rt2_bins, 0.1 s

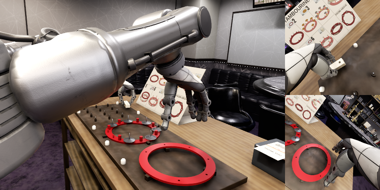R 602 -384 191, 0 0 -100, 98 17 0, 104, tips 9 -10 133, 25 112 135, 7 113 135, -11 113 131. L 727 273 48, 0 0 -100, -98 18 0, 19, tips 15 -32 134, 26 -67 135, 7 -68 135, -11 -44 65. Camera 283 -794 376, 44 87 -24, 89 -45 3

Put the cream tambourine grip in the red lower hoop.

0 128 128 128 128 128 128 0 128 128 128 128 128 128 128 128 128 128 128 128 124 121 137 128 128 129 243 128 128 128 128 128 128 128 128 128 128 128 128
